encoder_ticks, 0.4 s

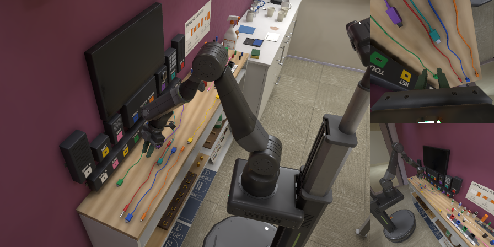R joints 5 40 92 34 38 -82, 565 -19 96, 27 32 -91, -78 62 -1, 25. Torso joints 523. Base. Camera 163 834 1113, 19 -72 -67, -97 -25 0
2100,2505,3092,2432,2479,1120,25,523,0,0,2048

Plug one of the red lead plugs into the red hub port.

1973,2518,3067,2429,2492,1123,25,523,0,0,2048
